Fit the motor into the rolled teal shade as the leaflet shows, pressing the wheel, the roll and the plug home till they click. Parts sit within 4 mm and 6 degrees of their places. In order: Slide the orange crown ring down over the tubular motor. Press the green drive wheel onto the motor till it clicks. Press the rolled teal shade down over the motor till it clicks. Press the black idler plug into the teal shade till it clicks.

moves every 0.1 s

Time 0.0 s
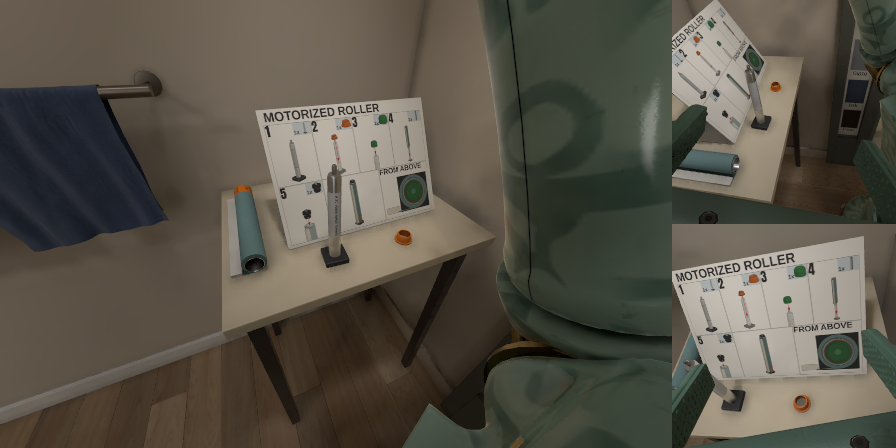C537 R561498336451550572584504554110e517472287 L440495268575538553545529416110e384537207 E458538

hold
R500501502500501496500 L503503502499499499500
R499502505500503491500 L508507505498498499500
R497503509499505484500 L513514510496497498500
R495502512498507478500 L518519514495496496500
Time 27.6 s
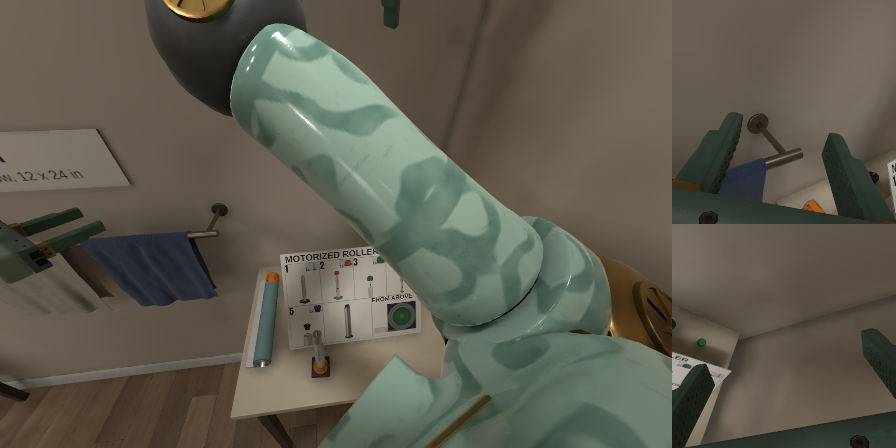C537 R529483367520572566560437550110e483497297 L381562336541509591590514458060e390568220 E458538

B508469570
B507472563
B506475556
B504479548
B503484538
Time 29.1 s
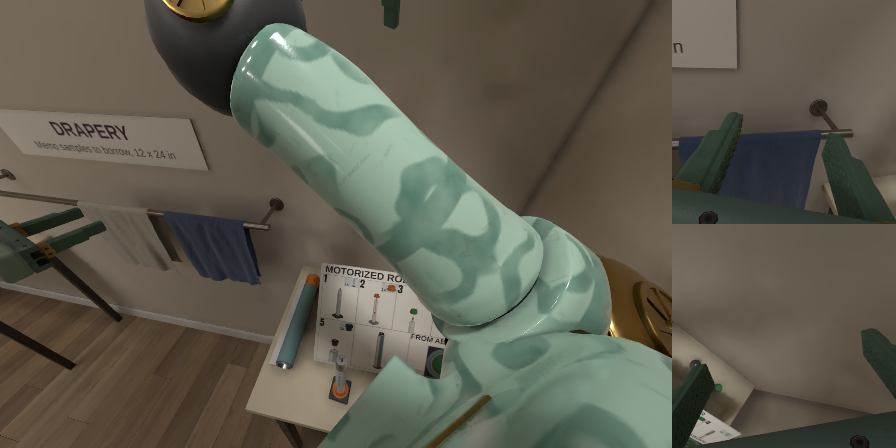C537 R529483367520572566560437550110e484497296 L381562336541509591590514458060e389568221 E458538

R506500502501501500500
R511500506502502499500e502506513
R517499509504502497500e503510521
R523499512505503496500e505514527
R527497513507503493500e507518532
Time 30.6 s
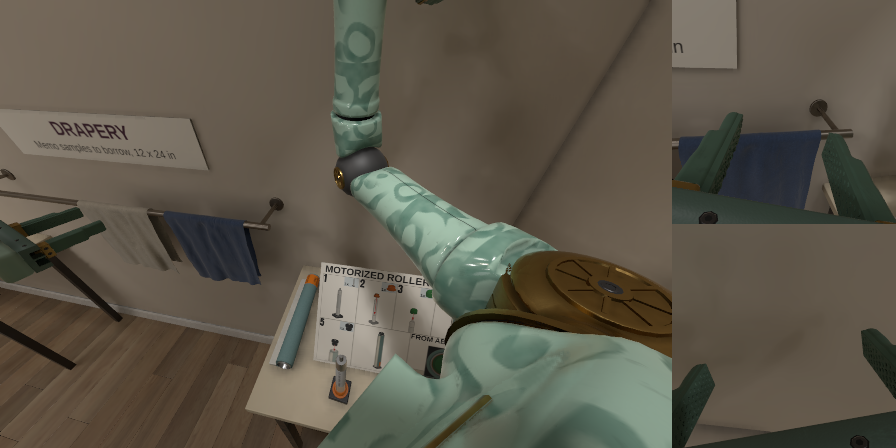C537 R535468382556493583456413522110e514543342 L381562336541509591590514458060e388568221 E458538

R417549529487490437500e560548512
R419578531481490437500e561543505
R428605529477490438500e561537499
R444627524474490439500e562528495
R467639516472491443500e559521491
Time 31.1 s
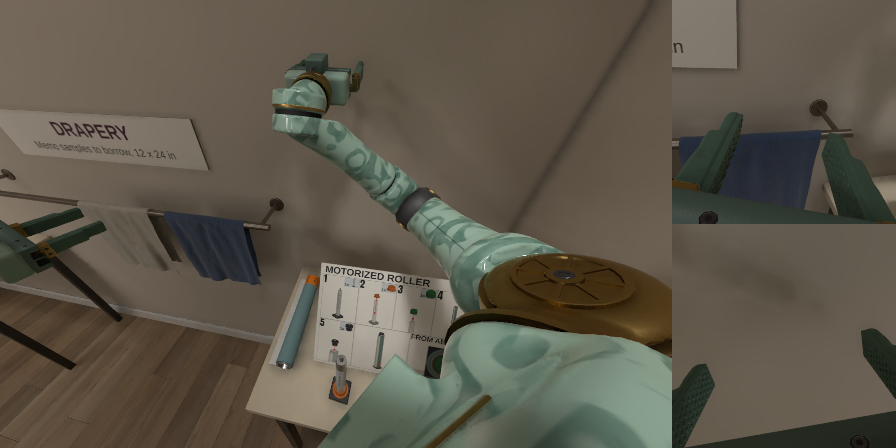C537 R497513396519480596403511521110e546564344 L381562336541509591590514458060e389568221 E458538

R489645507470493446500e555513489
R510640496470494451500e550508487
R527627487472496457500e544501488
R537611481474497462500e538498488
R541590479477498469500e530495490
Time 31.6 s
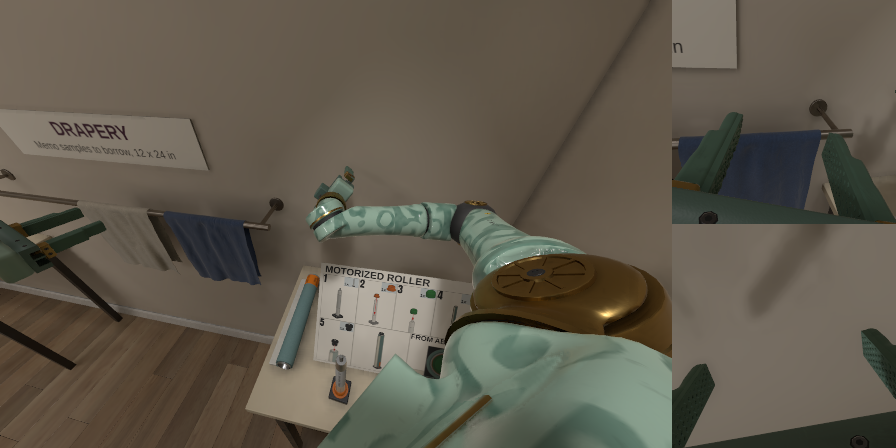C537 R503582393508521598446583487110e571567338 L381562336541509591590514458060e388568221 E458538

R538568479481499476500e523497491
R531548483486500482500e516497494
R520528488491500489500
R509512494
R503503498498501499500
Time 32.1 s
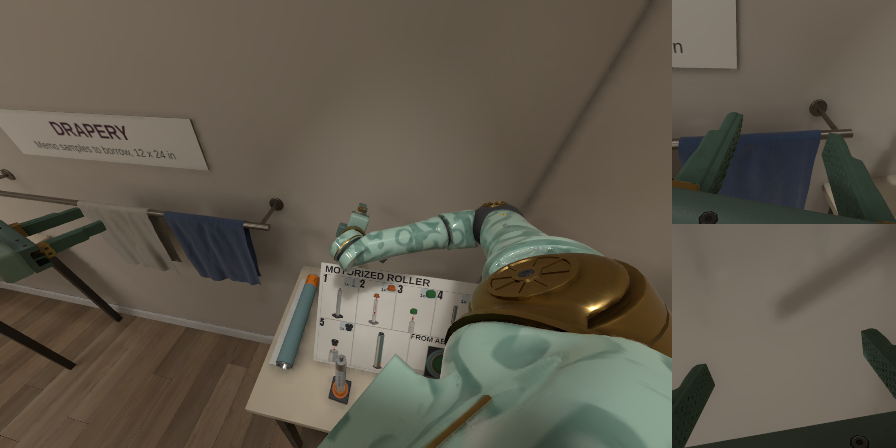C537 R517605385515538591472590467110e579566335 L381562336541509591590514458060e388568221 E458538

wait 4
R500499500
hold
R500499500
hold
hold
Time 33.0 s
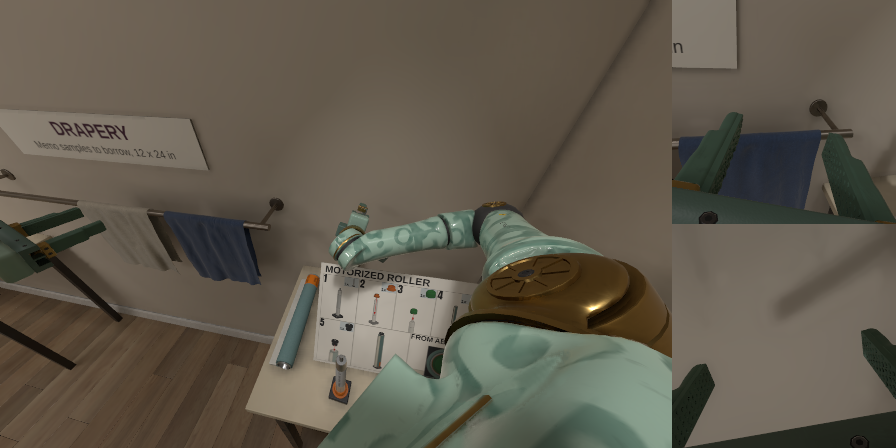C537 R517604385516539591471590466110e578566335 L381562336541509591590514458060e388568221 E458538

R506507503495499500460
R513516507488498499460
R521527509480498497462
R526535506475498497500
R529540500473500497500
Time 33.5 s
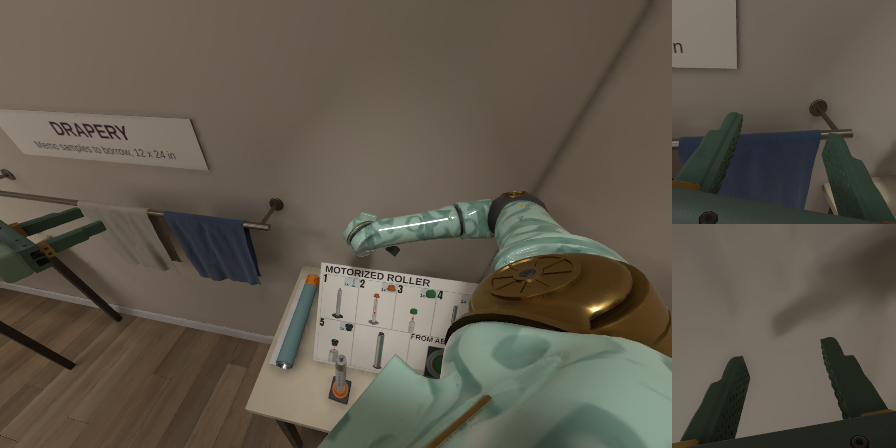C537 R526617388515564575475576440055e584560334 L381562336541509591590514458060e388568221 E458538

R529540495473502497500
R530541492473503497500
R532541490474504497500
R535541487475504496500
R537540485476504497500
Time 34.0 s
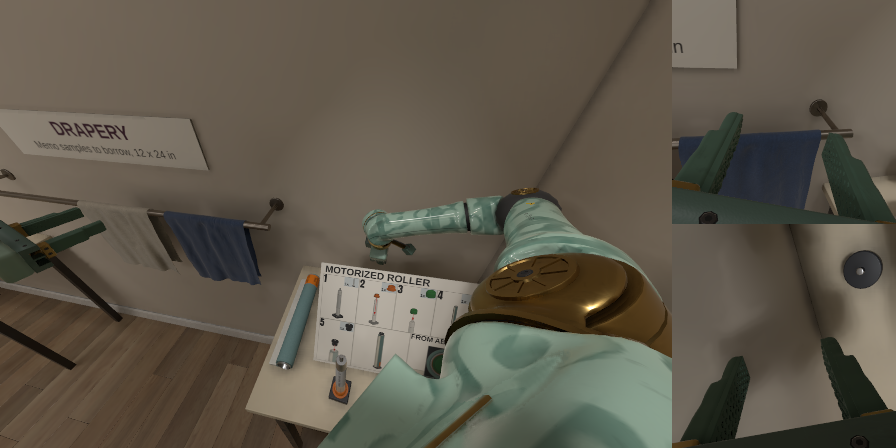C537 R543638383523590538474543414055e587557332 L381562336541509591590514458060e388568221 E458538

R539539483477504497500
R542538481479504498500
R544537478481503498500
R545535477483503499500
R543532476485503499500
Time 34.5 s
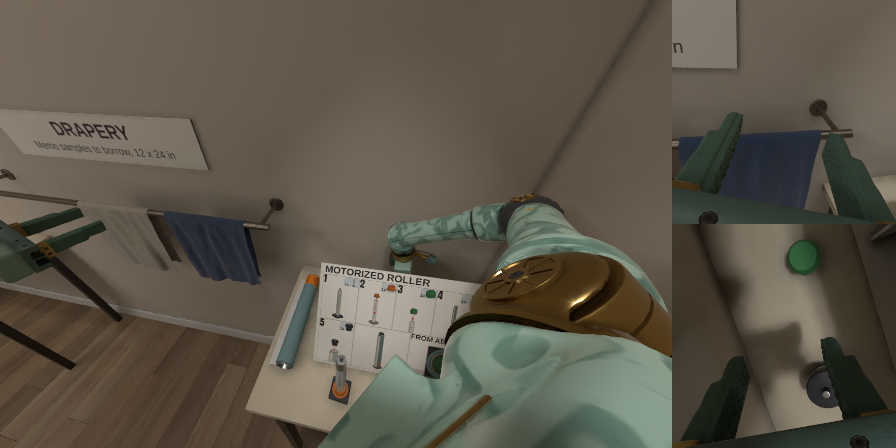C537 R565658373526596503468512406055e589559330 L381562336541509591590514458060e388568221 E458538

R539528478487502500500
R531523481491502500500
R524518484494502500500
R513510491497501500500
R505503497
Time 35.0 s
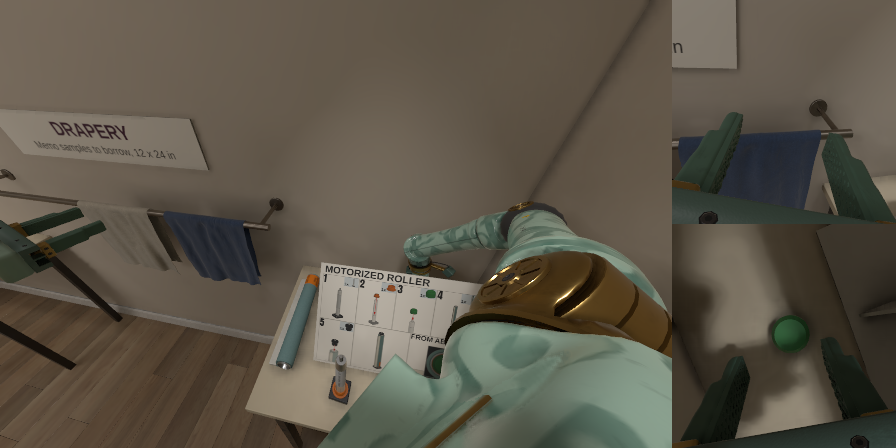C537 R577667366526596491466500406055e590562329 L381562336541509591590514458060e388568221 E458538

hold
hold
R502506497499502499500
R505515494499504499500
R507521493499505499500
R507522495500505499500
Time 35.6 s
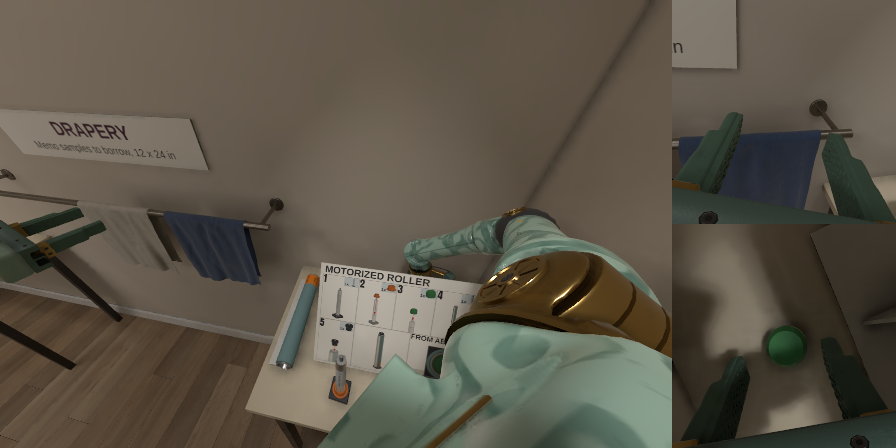C537 R579672364527596488461500408055e588566328 L381562336541509591590514458060e388568221 E458538

R505519495500504499500
R503514497
R502507499
hold
hold
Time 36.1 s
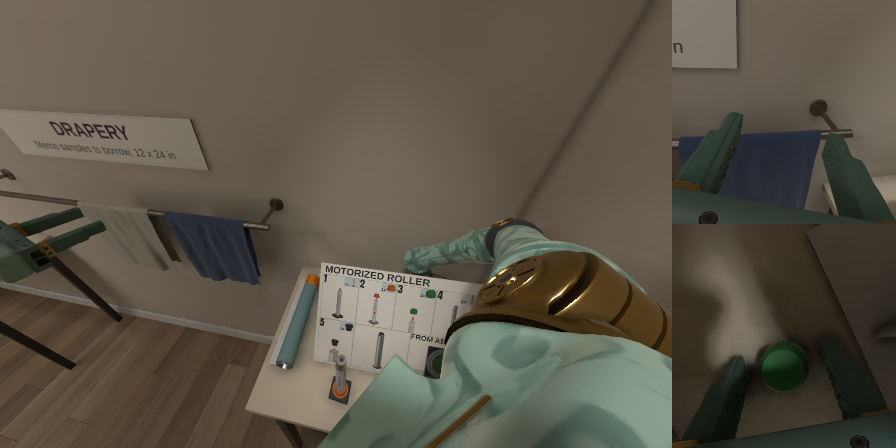C537 R581679363527595487458500409055e586571328 L381562336541509591590514458060e388568221 E458538

R500499500500500500460
R500500500500500500460
R500500500500500500460
R500500499500500500490
R500500499500500500490
R501500500500500500490
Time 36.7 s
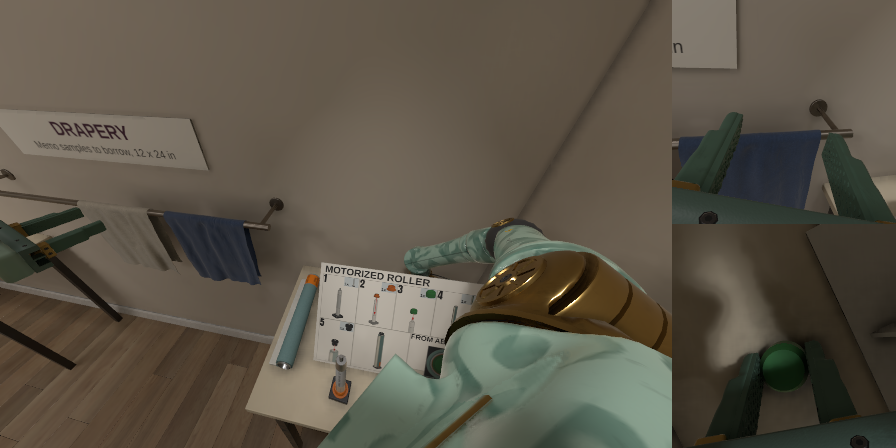C537 R581679362527595487458500409032e586571328 L381562336541509591590514458060e388568221 E458538

hold
hold
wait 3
R499494500
R497487500
R491476502
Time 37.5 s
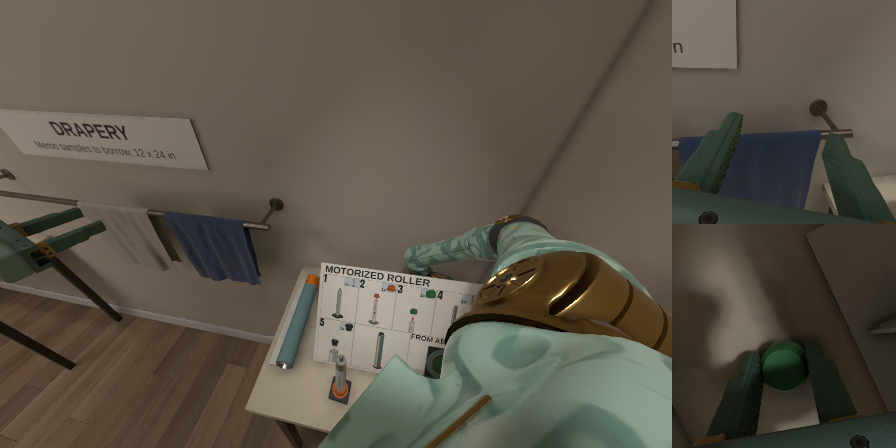C537 R580675363527595487458500409032e587569328 L381562336541509591590514458060e388568221 E458538

R484467503501501499500
R474458505501502497500
R465452506501503497500
R460449506500503497500
R459449505500503497500
